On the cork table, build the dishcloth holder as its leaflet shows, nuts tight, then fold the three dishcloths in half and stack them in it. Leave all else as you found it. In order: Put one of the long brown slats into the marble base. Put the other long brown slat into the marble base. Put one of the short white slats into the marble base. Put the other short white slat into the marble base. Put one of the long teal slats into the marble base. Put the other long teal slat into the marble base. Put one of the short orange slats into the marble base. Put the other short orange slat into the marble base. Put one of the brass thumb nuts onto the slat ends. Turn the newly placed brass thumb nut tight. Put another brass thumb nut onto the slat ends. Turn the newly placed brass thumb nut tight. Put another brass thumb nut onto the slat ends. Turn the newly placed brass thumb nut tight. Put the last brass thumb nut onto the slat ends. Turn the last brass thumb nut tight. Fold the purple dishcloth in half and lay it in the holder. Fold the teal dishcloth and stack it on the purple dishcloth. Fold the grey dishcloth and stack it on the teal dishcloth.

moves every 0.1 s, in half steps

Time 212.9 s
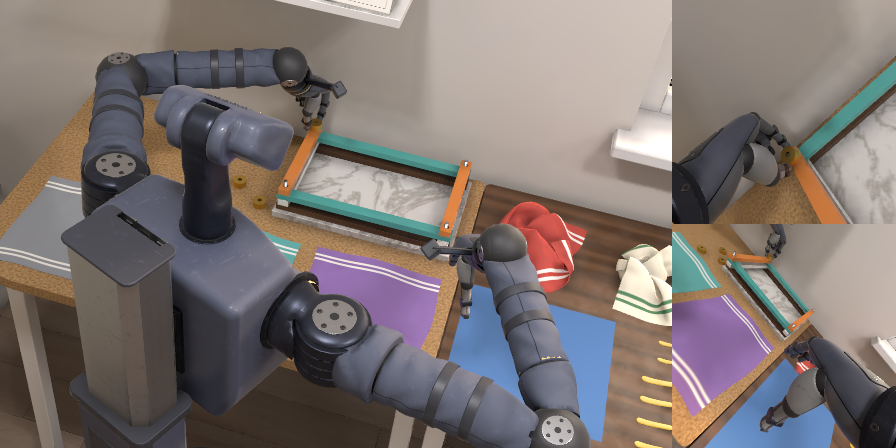C543 R577801535500600500497500600096t515488623i521606624m504606625r487607622l472604602e591766433 L514817662500600500455500411006t507468624i520437626m507456570r490460563l479460557e423772628

Lt503483497i503518494
Lt504483497i501519494
hold
Lt506485498i497519494
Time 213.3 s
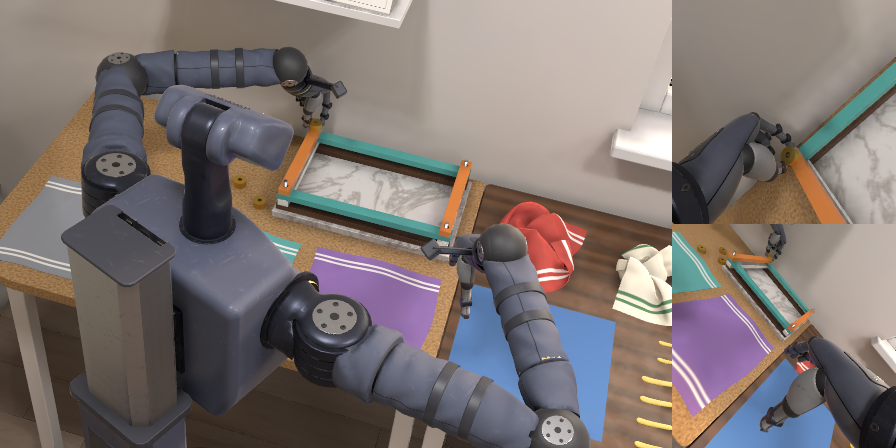C543 R577801535500600500497500600096t515488623i521606624m504606625r487607622l472604602e591766433 L514817662500600500455501411000t502463623i527440626m507456570r490460563l479460557e423772628

Lt498503501i503502500
Lt496506501i504500499
Lt497507501i503498499
Lt502508501i498496500
